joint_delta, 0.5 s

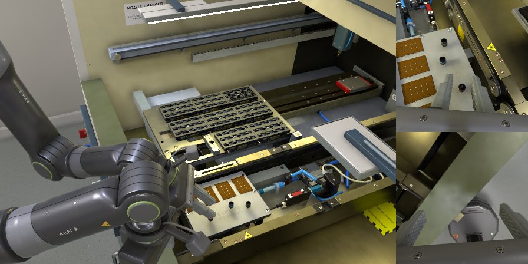R joints 59 -21 56 -6 -112 28, 596 65 1035, 0 0 -100, 0 -100 0, 110. L joints 19 4 100 -14 -77 -157, 623 278 971, 66 25 -71, 35 -94 0, 27. Torso joints 822. Camera 780 -203 1618, -28 71 -64, 93 38 1

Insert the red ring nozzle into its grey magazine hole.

L494495473494533507500
